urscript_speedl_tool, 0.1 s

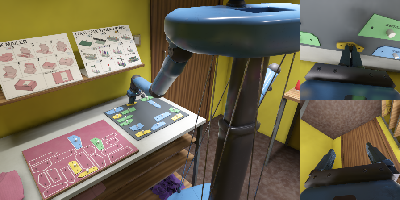R 728 674 1440, -17 82 54, -95 0 -30, 94. L -155 812 1521, -22 94 27, -78 0 -63, 10. Base. Camera 846, -1 46 89, 100 2 0

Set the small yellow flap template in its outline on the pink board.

speedl(in_tool([0.000, 0.000, 0.000, 0.00, 0.00, 0.00]), a=5) # right
rq_move(0) # right
speedl(in_tool([0.038, 0.112, -0.128, 0.00, 0.00, 0.00]), a=5) # left
rq_move(255) # left
set_base([0.000, 0.000, 0.00])
